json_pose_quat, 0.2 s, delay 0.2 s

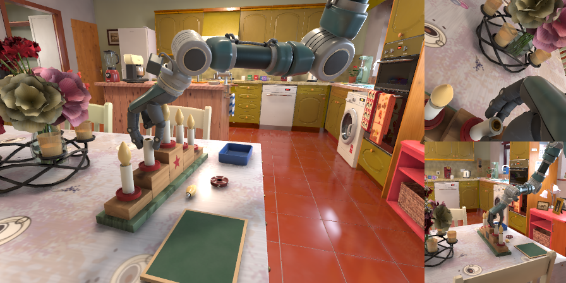R 521 -184 138, 0 1 -100, 98 -21 0, 21, tips 15 25 125, 24 62 125, 6 61 126, -10 43 56, -22 42 51. Base. Camera 314 284 297, 12 -95 -30, -99 -13 2
{"arm": {"position": [0.521, -0.184, 0.138], "rotation": [0.003, -0.779, -0.627, -0.004], "gripper": 0.021, "thumb": [0.015, 0.025, 0.125], "index": [0.024, 0.062, 0.125], "middle": [0.006, 0.061, 0.126], "ring": [-0.010, 0.043, 0.056], "little": [-0.022, 0.042, 0.051]}, "base": [0.000, 0.000, 0.000]}

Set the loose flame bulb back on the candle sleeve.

{"arm": {"position": [0.515, -0.183, 0.193], "rotation": [0.009, -0.772, -0.636, -0.014], "gripper": 0.037, "thumb": [0.015, 0.020, 0.125], "index": [0.024, 0.072, 0.125], "middle": [0.006, 0.073, 0.126], "ring": [-0.010, 0.041, 0.061], "little": [-0.021, 0.040, 0.056]}}
